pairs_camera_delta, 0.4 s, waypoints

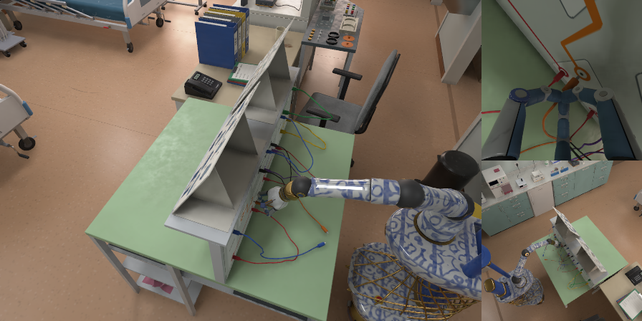R 95 183 1247, -48 36 80, 1 -91 42, 0, tips 0 -7 134, 6 3 131, -6 7 135. Base. Camera 1185, 0 -66 -75

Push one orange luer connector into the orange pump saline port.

position x=-6 y=-2 z=+1 rotation rx=+0.0 ry=+0.3 rz=+0.3 grip=+5 thumb thumb_x=+0 thumb_y=+15 thumb_z=-12 index index_x=-14 index_y=-8 index_z=-12 middle middle_x=+18 middle_y=-14 middle_z=-19
